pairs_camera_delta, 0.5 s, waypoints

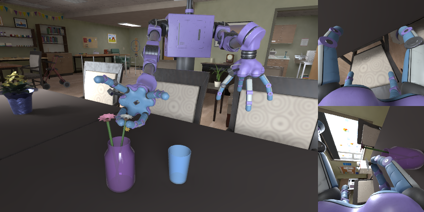R -99 40 551, -15 47 -87, 56 77 32, 135, tips 0 -141 158, 14 -1 180, -1 13 180, -140 0 160. L 394 -42 842, 9 90 43, -97 -2 24, 195, tips 0 110 179, 110 0 179, 0 -110 179, -110 0 179. Camera 1177, 2 -95 -31

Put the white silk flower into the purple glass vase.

R: position x=+0 y=+0 z=+0 grip=+9 thumb thumb_x=+0 thumb_y=-1 thumb_z=+0 index index_x=+10 index_y=+0 index_z=+1 middle middle_x=+0 middle_y=+10 middle_z=+1 ring ring_x=+0 ring_y=+0 ring_z=+0 | L: position x=+0 y=+0 z=+0
